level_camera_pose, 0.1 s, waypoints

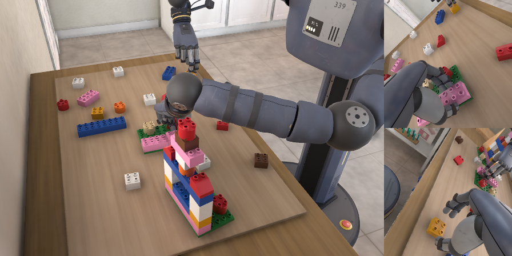R 1 517 1003, 0 100 0, 25 0 -97, 44, tips 15 17 124, 24 76 125, 6 76 126, -10 40 66, -22 39 59. L -27 532 658, 0 100 2, 30 2 -95, 25, tips 15 -28 124, 23 -68 125, 6 -68 125, -10 -43 56, -22 -42 51. Base. Camera 576, 1 62 79, 100 -1 0
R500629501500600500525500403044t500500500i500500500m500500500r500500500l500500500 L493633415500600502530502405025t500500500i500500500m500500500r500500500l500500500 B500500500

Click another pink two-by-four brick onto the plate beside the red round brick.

Rt499500500i501500500r500500499 L493633415500600502530502405011t504465485i498519494m499519492
